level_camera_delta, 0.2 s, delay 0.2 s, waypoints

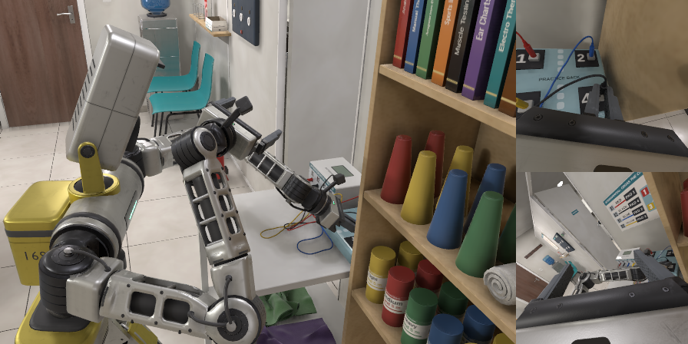R -9 334 905, 46 7 88, 79 42 -45, 110. L 276 704 1055, 82 58 -3, -3 0 -100, 10. Base. Camera 1635, 0 45 89, 100 -1 0

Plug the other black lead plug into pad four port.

L500507500500500500490 B500500500
